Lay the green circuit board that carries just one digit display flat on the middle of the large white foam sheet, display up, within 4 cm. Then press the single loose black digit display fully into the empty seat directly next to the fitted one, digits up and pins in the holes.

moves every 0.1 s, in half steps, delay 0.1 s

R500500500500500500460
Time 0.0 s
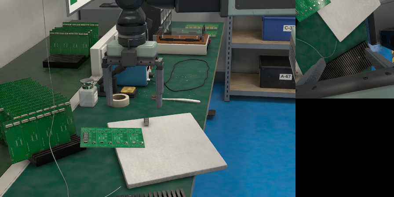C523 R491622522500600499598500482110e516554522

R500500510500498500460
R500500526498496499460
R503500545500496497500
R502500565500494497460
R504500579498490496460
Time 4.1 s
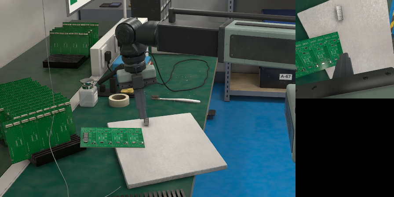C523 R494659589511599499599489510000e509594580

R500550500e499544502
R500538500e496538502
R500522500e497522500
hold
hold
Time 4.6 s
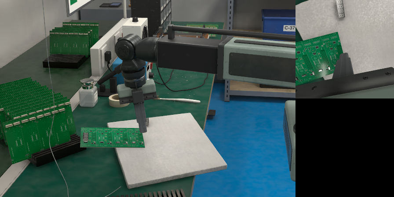C523 R494671589512599499599488510000e509604580

hold
R500506500e499506502
R500520500e499520502
R500530500e499532502
R500532500e499532502
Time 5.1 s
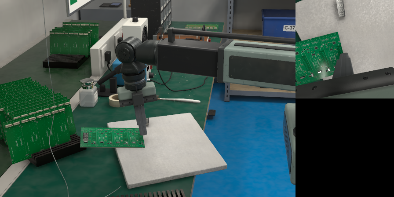C523 R494674589512599499599488510000e509606580

R500520500e499520502
hold
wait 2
R502500501
R510500500
R521500499
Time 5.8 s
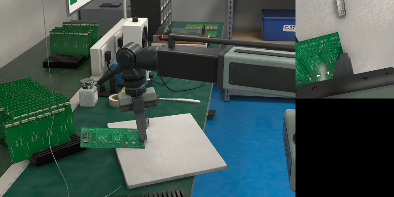C523 R494677589512599499599488510000e509611580

R536500496
R546500493
R555500492
R559500493
R561500494
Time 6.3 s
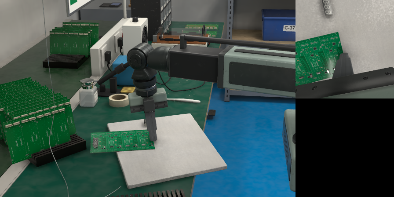C523 R503677588511599499599489510000e518611578

R559500493
R559500493
R560500491
R560500491
R559500493
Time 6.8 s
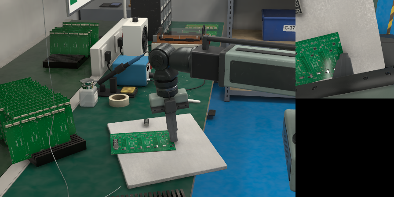C523 R517677586511599499599489510000e533611575

R556500493
R551500494
R539500495
R528500497
hold
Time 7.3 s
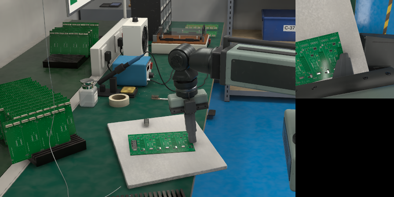C523 R532677583511599499599489510000e546611572

hold
R502500501
hold
hold
R502498501
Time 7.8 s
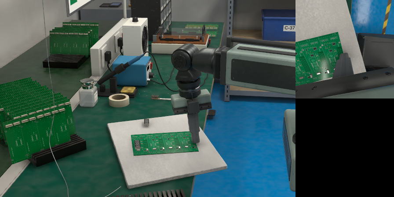C523 R534677583512599499599489510000e548611572

R502486501e499488502
R502472501e499472502
R500464500e499464502
R500468500e499470502
hold
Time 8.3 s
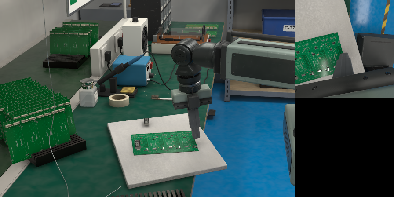C523 R534673583512599499599488510000e548606572

R500496500
hold
hold
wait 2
R487500513499500502530
R472500529500502503500
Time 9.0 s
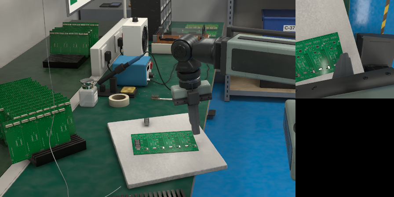C523 R534670583512599499599488510000e548604572

R454502546500502503500
R440502557501504506500
R430502567502504507500
R424500575502504507500
R421500578501504508500
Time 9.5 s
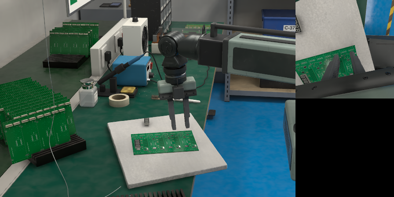C523 R521671596508600499599492508030e537604584

R421500578501504508500
R427500570501504508500
R436500562502504507500
R452498549502504507500
R464498536
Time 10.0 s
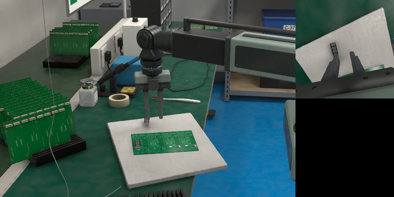C523 R501671616502600499600498504030e520604603

R482500516
R493500505502500501500
hold
hold
R500502500
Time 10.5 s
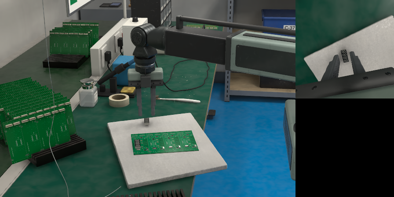C523 R496671621500600500600500503030e517604607

R500510500e501510498
R500522500e501524498
R500530500e501532498
R500528500e501528498
hold
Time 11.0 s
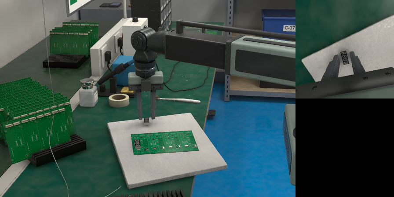C523 R496674621500600500600500503030e517608607

hold
hold
hold
R500500500500500500494
hold
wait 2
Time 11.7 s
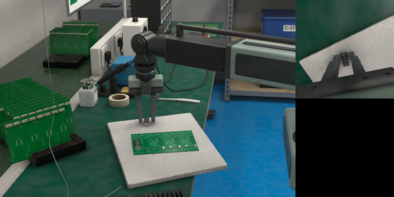C523 R496676621500600500600500503030e517609607

R500500500500500500494
hold
R500500500500500500494
hold
R500500500500500500495
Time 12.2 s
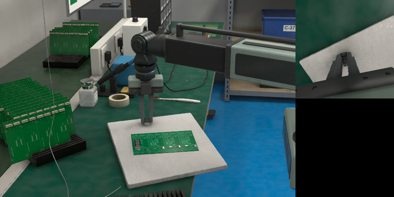C523 R496676621500600500600500503015e517609607

hold
R500500500500500500495
R500500500500500500504
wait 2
R500498500
R500490500e503490500
R501480498e503480500
R501476498e503476500
R500484500e500486500
hold
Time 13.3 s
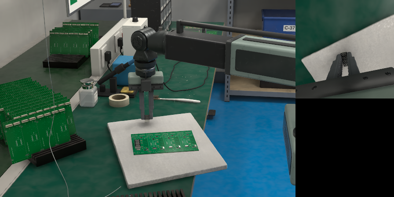C523 R496674621500600500600500503015e517606606

hold
R503502480502498501500
R506500457
R510498435503498500500
R513498419503496500500
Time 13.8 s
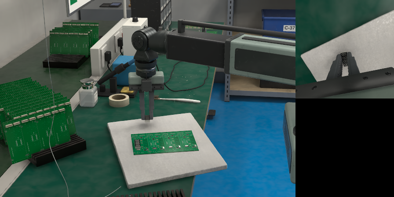C523 R497673616500600501600500503015e518606602

R513500411503494500500
R512500410503494500500
R511500412503496500500
R511500415503496500500
R510500429502496501500
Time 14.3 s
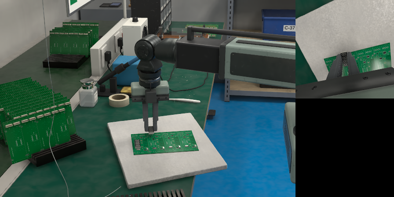C523 R500672593500600505600500508015e523605579

R508500448502496501500
R504500472
hold
hold
hold
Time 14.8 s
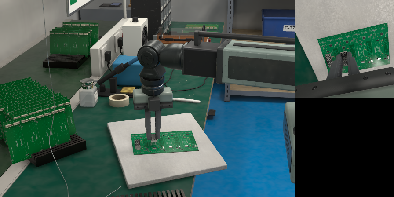C523 R501672581499600507599500510015e525605567

R501500498
hold
R500500497498500499500
hold
hold
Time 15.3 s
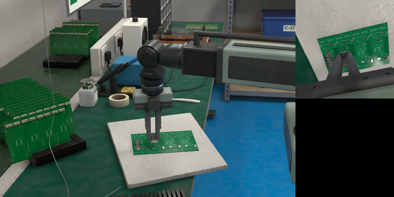C523 R501672581500600506599500510015e525605567

hold
R499504502
R499512502e503512500
R502520501e503520500
R502518501e504518498
R500508500
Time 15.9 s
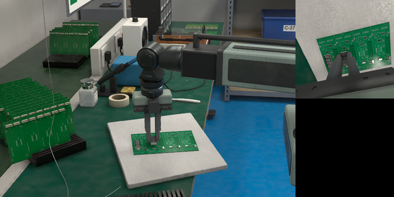C523 R501674581500600506599500510015e525608568

hold
hold
hold
R498500499
R496500499
hold
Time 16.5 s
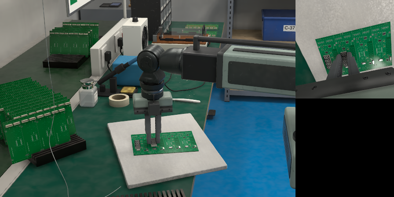C523 R501676581500600506599500510015e525609568

R496500499
hold
hold
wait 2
R499500502
R500500503
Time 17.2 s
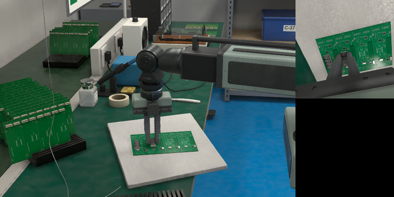C523 R501676581500600506599500510015e524609568

R501500506
hold
R501500506
hold
hold
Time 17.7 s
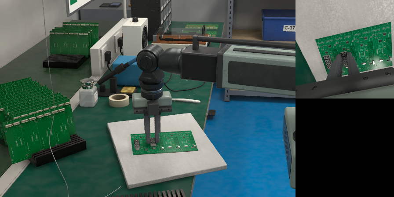C523 R501676581500600506599500510015e524609568

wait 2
R502502501
R502506501
R502508501
R500508500
R500498500e500498500
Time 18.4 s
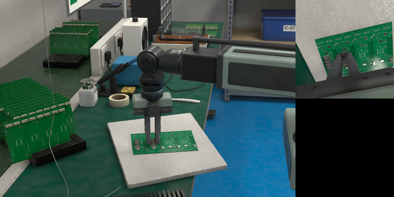C523 R501677581499600506599500510015e525610568

hold
hold
R500500500
hold
hold
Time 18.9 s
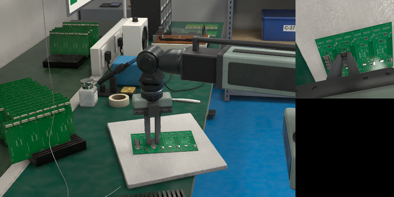C523 R501676581500600506599500510015e524610568

R500500500500500500513
hold
hold
hold
hold
hold
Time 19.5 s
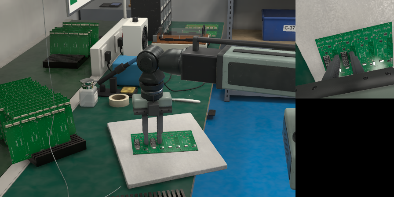C523 R501676581500600506599500510028e524609568

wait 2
R500496500
R500484500e502484501
R500468500e502468501
R500452500e501458498
R500442500e501454498
R500440500e501456498
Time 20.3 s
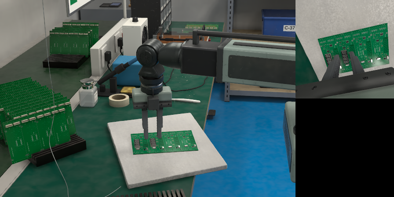C523 R501671581500600506599500510028e524604568

R500444500e503456500
R500446500e502456501
R500452500e502456501
R500468500e502468501
hold
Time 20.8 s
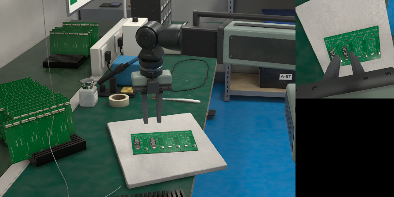C523 R501658581500600506599500510028e524591568

hold
hold
hold
hold
hold
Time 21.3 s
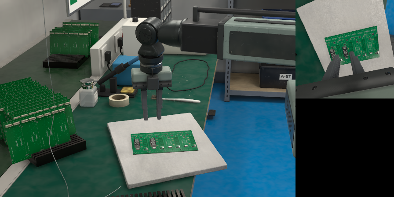C523 R501657581500600506599500510028e524590568

hold
hold
hold
hold
hold
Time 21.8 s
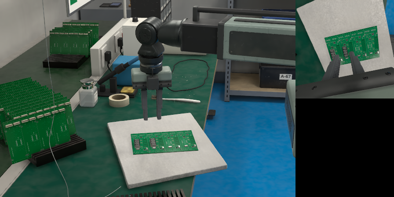C523 R501657581500600506599500510028e524590568

done
